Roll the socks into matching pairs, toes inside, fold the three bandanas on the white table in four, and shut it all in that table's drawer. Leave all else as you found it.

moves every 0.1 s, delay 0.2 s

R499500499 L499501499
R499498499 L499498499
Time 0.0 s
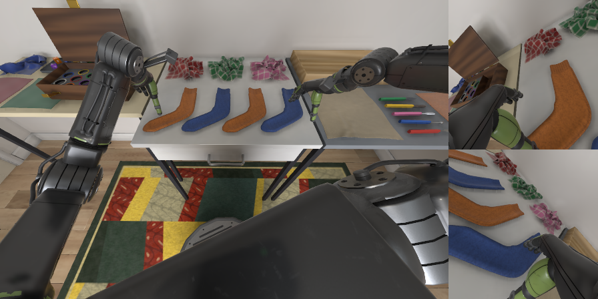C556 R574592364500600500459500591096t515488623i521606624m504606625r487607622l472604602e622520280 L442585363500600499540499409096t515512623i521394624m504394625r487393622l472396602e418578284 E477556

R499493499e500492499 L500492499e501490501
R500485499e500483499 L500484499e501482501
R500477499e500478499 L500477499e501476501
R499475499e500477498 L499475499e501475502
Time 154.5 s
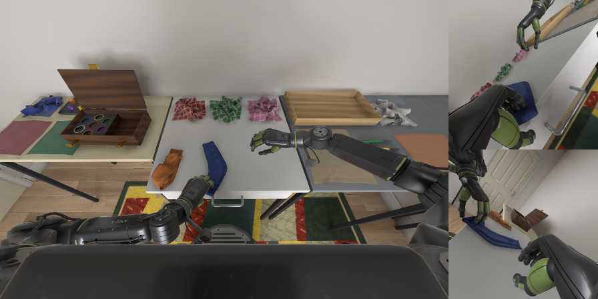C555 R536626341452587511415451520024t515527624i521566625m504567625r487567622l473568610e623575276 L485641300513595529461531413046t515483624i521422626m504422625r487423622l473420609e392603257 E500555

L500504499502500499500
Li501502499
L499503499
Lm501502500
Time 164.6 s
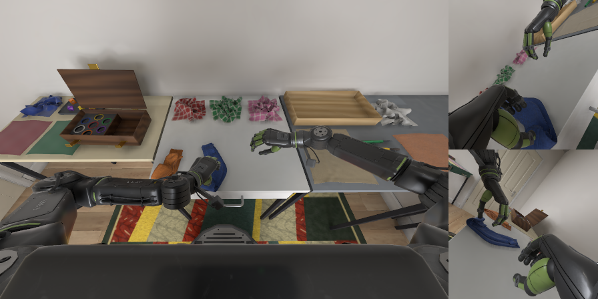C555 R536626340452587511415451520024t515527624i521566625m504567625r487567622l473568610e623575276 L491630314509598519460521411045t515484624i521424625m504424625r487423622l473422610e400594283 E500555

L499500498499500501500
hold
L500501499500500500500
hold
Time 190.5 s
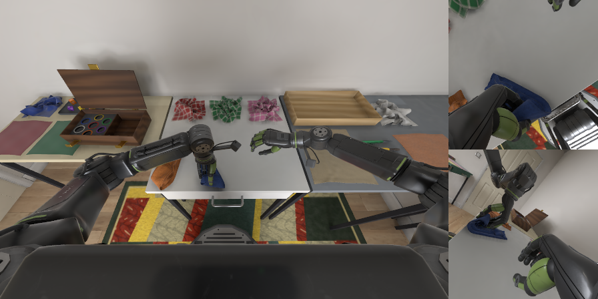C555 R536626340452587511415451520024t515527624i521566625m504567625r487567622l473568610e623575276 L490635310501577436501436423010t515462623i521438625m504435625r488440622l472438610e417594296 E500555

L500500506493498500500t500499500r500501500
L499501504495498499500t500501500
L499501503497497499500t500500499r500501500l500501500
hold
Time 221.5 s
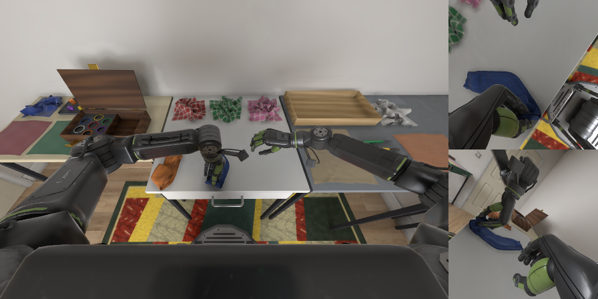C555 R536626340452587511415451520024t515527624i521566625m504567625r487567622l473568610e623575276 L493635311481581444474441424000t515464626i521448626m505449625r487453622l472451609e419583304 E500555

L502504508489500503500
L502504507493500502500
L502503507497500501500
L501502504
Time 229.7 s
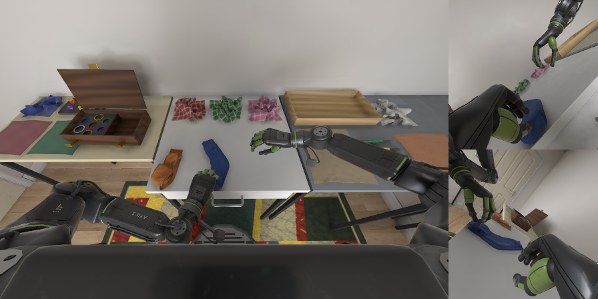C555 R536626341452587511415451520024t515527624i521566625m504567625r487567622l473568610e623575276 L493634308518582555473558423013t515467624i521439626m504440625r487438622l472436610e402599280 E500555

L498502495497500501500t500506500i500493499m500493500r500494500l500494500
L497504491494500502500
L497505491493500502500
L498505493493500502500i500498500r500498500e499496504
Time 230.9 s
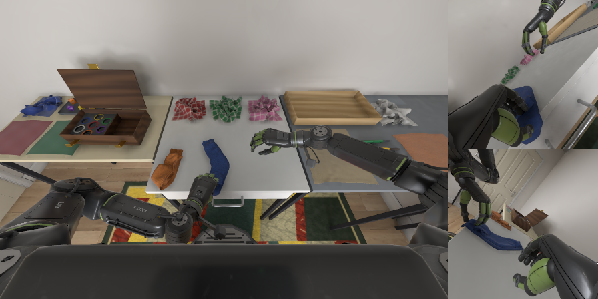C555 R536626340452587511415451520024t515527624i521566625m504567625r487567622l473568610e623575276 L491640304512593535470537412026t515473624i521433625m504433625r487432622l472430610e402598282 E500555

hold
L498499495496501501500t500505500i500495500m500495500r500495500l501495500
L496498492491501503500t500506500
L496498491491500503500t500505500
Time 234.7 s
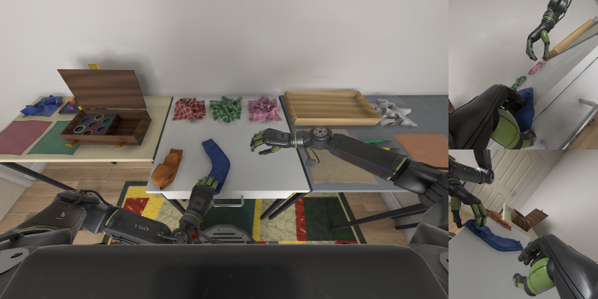C555 R536626341452587511415451520024t515527624i521566625m504567625r487567622l473568610e623575276 L491645304519580557474560424051t515486624i521420625m504420625r487420622l473418610e402603275 E500555

Lm500502500
L500502500
L500502500500500500500
Lm501502500
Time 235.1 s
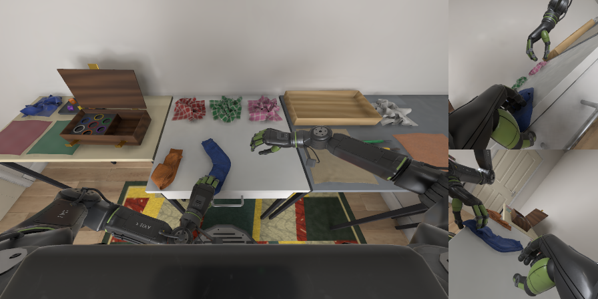C555 R536626341452587511415451520024t515527624i521566625m504567625r487567622l473568610e623575276 L492645305520580557474561425051t515486624i521420626m504420625r487420622l473418610e403603277 E500555

L499503499t500494500i500507499m500506500r500506500l500504500
Lt500488500i500513499m500512500r500512500l500510500
L498502499499500500500t500488500i500513499m500512500r500512500l500510500
L498502498497500500500t500489500i500503500m500500499r500512500l500510500
L498503498497500501500t500496499i500503499m500503498r500502500l500504500
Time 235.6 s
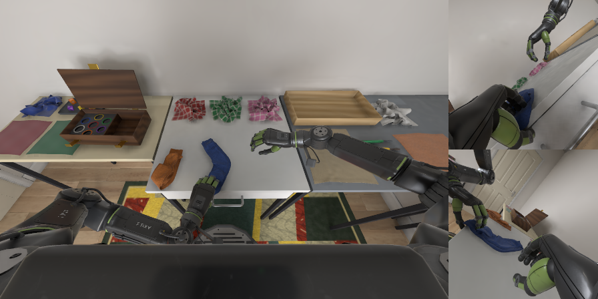C555 R536626341452587511415451520024t515527624i521566625m504567625r487567622l473568610e623575276 L492645306520579558474561425040t515479624i521425626m504423626r487428622l473425610e403603277 E500555

L498503498497500501500t501492498i500506499m500505499r500502499l500503500
L498501499497499501500r501504499
L498498498497500501500r500502499
L498496497497500501500r500501500
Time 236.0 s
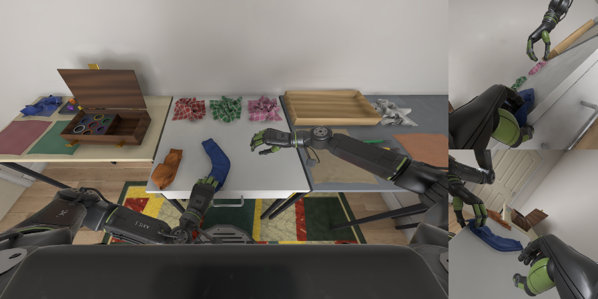C555 R536626341452587511415451520024t515527624i521566625m504567625r487567622l473568610e623575276 L492644305520581556474559423032t516474624i521428625m504426625r487431622l473431610e402602277 E500555

L498496498497500501500t500497499i500504499m500503499r500501500l500501500
L499496498497500501500t500496499l500502500
L499497497497500501500t500496500i500503500m500502500
L499498497496500501500t499498500i500501500r500501500
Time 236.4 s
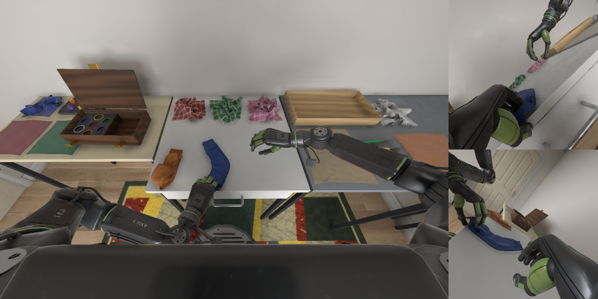C555 R536626341452587511415451520024t515527624i521566625m504567625r487567622l473568610e623575276 L491642304518583552473555421023t516470623i521433625m504430625r487434622l473432610e402601277 E500555

L499500497496500502500i500501500l500501499
L499501498495500502500t500498500i500502500m500503500r500501500l500503499
L499500500493500502500t500496499i500503499m500503499r500501500l500502500
L499499501490500503500t500501502i500502501m500505500r500504500l500502500e501492510
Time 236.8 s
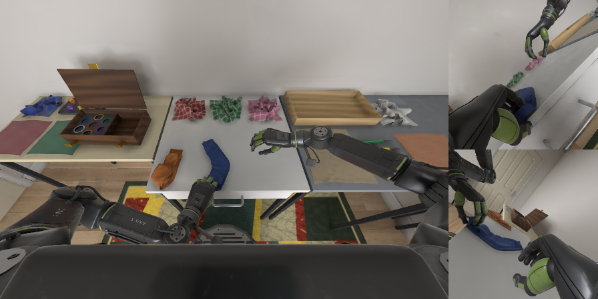C555 R536626341452587511415451520024t515527624i521566625m504567625r487567622l473568610e623575276 L491642303516587547472550418019t515467623i521435624m504432625r488435622l473434609e401601277 E500555

L500499501488500505500t499501502i500502501
L501498501486500505500m500504501
L500498501484500505500t500498500m500501500r500504500l500503500
L500498501484500505500t501491497i500505499m500503499r500504500l500505500
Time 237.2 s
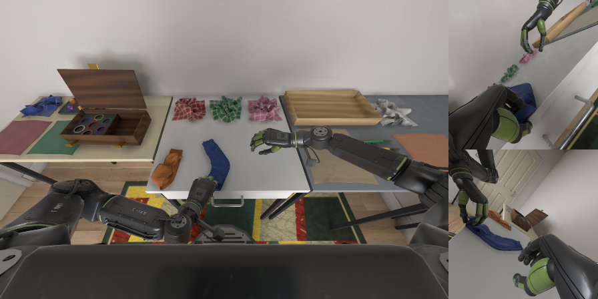C555 R536626341452587511415451520024t515527624i521566625m504567625r487567622l473568610e623575276 L491641303511594533470535411015t515467624i521438625m504436625r488438622l473436609e402598281 E500555

L500499501485500506500t501487496i499507498m500504499r500504500
L501499501486500505500t501492497i500505498e507489517
L500499500491500503500t500498500i500501500m500501500
L500500499496500501500t500502501i500499500r500501500l500501500
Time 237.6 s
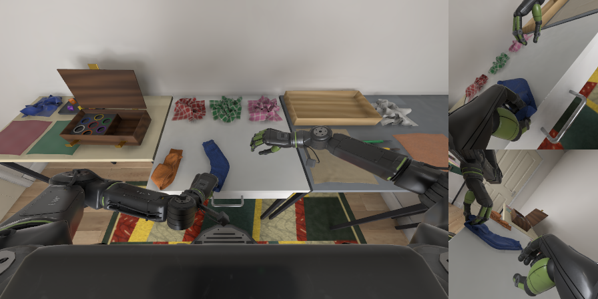C555 R536626340452587511415451520024t515527624i521566625m504567625r487567622l473568610e623575276 L491640303504599511468511406002t516458622i521443624m504440624r488443622l472441609e404595286 E500555

Lt499504501
Lt500504501i500499500r500501500l500501500
Li500499501r500501500
L499501500t500502501
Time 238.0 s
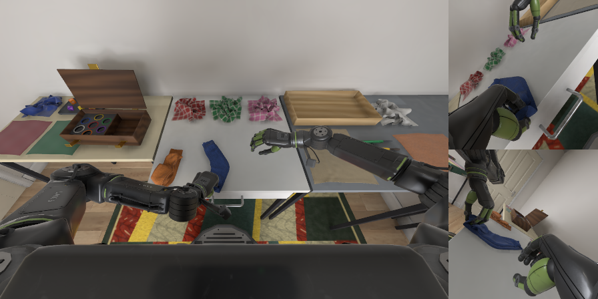C555 R536626340452587511415451520024t515527624i521566625m504567625r487567622l473568610e623575276 L491640303502600504468505405004t515460623i521442624m504440625r488444622l472442609e405593289 E500555

hold
L499500501496500502500t500496499i500502499m500501500
L500499503490500505500t501489496i500505498m500503499
L501498505486500506500t501486495i500507498m500504499
L502499504484500505500
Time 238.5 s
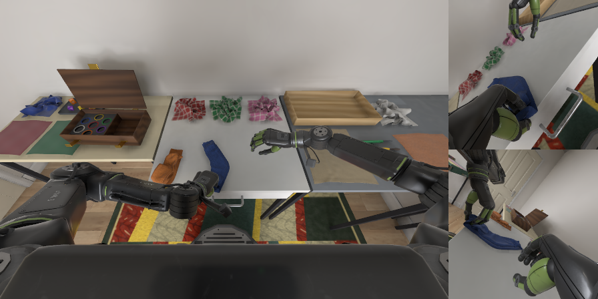C555 R536626340452587511415451520024t515527624i521566625m504567625r487567622l473568610e623575276 L491640303500600500468500405004t516461623i521442624m504440625r488445622l472442609e405593290 E500555

L502498504484500505500r500501500l500501500
L501497504485500505500t501491497i499507498
L501496504485500505500m500502500
L501495505485500505500r500501500l500501500e511488514
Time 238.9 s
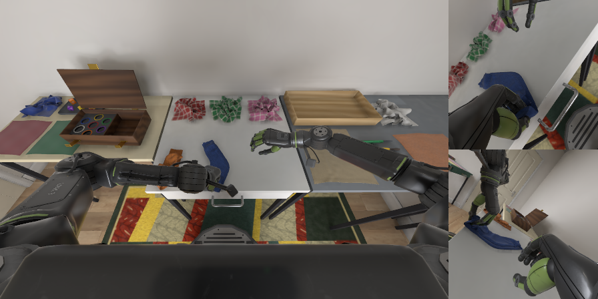C555 R536626340452587511415451520024t515527624i521566625m504567625r487567622l473568610e623575276 L491639304492597477469476408000t515456622i521443625m504443624r488445622l472443609e409589295 E500555

L502495506485500505500t501490496i500508497r500501500l500502500
L502496507485500505500m501502499r500502500
L503497508485500505500
L503498510486500505500
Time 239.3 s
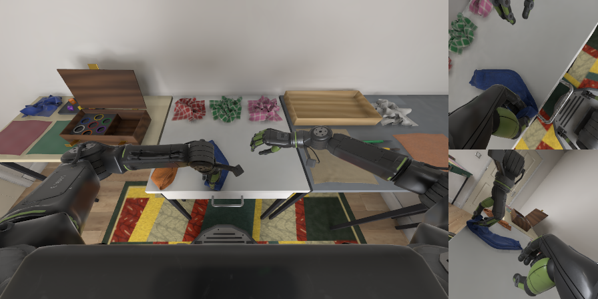C555 R536626340452587511415451520024t515527624i521566625m504567625r487567622l473568610e623575276 L492636306485588456471453416000t515456622i521443625m504444624r488446622l472445609e414585301 E500555

L503498511488500504500
L504499511489500503500t501490496
L504501511491500503500
L503502511493500503500
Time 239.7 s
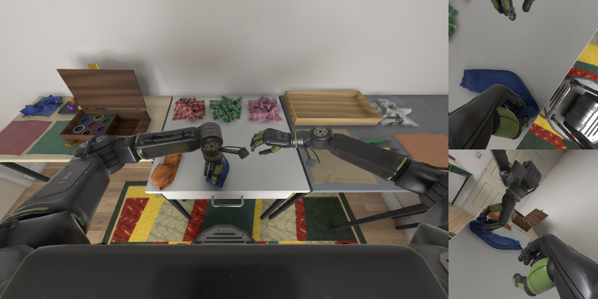C555 R536626340452587511415451520024t515527624i521566625m504567625r487567622l473568610e623575276 L493634310479576439475435428000t516456622i521443625m505444624r488447622l472445609e420583305 E500555

L502502509495500502500
L502502508496500501500
L501503506497500501500
L501503504
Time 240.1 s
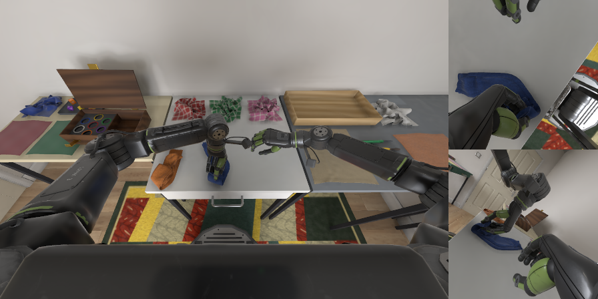C555 R536626340452587511415451520024t515527624i521566625m504567625r487567622l473568610e623575276 L494635314476569431478427435000t516456622i521443625m505444624r488447622l472445609e426583307 E500555

L500502502
hold
hold
L501501503
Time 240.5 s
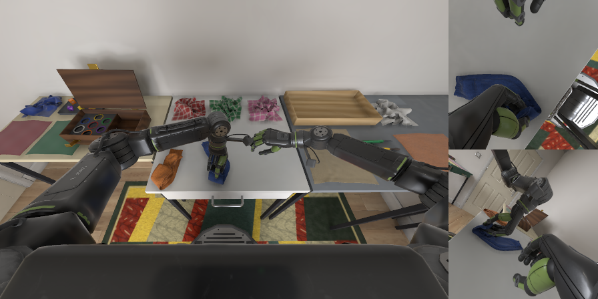C555 R536626340452587511415451520024t515527624i521566625m504567625r487567622l473568610e623575276 L495635316476567430478426437000t516456622i521443625m505444624r488448622l472445609e429583308 E500555

L503502507
L503501507
L502501505
hold
hold
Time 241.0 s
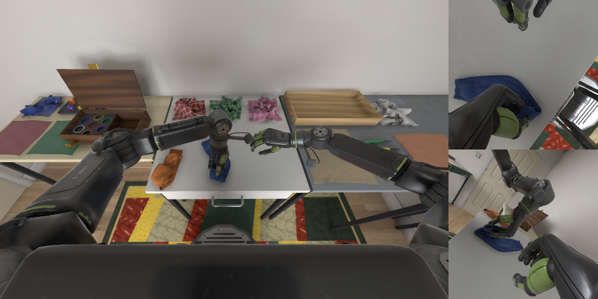C555 R536626340452587511415451520024t515527624i521566625m504567625r487567622l473568610e623575276 L496635318476567430478426437000t516456622i521443625m505444624r488448622l472445609e431582308 E500555

L499500500
hold
L499501500501499499500
L499501500505499498500t501497498i499503498m500498500r500496500l500496501
L499500500510500496500t500510501i499494500m499491501r500492500l500491501
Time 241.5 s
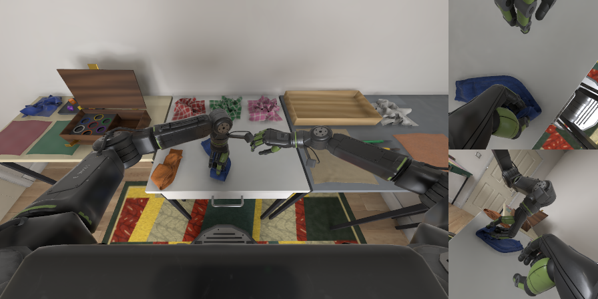C555 R536626340452587511415451520024t515527624i521566625m504567625r487567622l473568610e623575276 L497635319476567430478426437000t516456622i521443625m505444624r488448622l472445609e431582309 E500555

L499500500514500495500t499518502i500489500m499487501r500487500l500487500
L499500500515500495500t499520503i500488501m500488501r500491500l500491500
L500500500515500495500t500512502m500491501r500491500l501492499
L500500500516500495500r500494500l500495500
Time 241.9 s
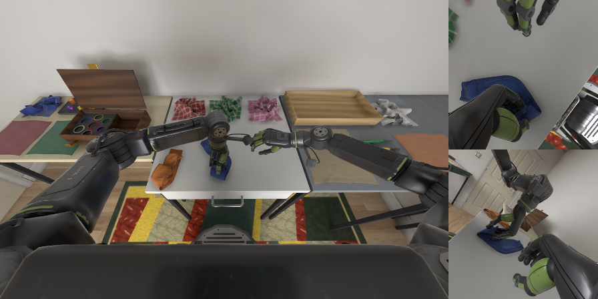C555 R536626340452587511415451520024t515527624i521566625m504567625r487567622l473568610e623575276 L497635320480577439475436427011t515464623i521438625m504437624r488440621l472437610e427582307 E500555

L500500500516500494500m500496501e485498495
L499501500516500494500l500498500
L499501500516500494500m500501500
L499501499516500494500m500503500
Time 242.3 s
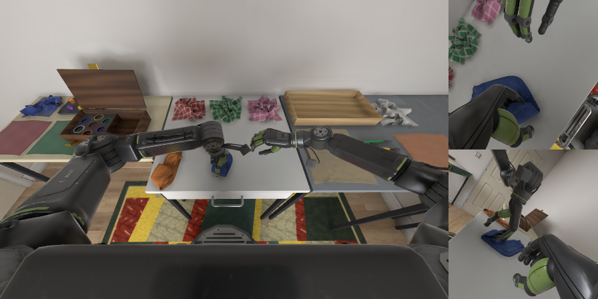C555 R536626340452587511415451520024t515527624i521566625m504567625r487567622l473568610e623575276 L497636321486590459471457414031t515476625i521430625m504429625r488431622l472429609e420583305 E500555

L499501500517500494500
L499501500517500495500
L499501498516500495500
L499502498516500494500
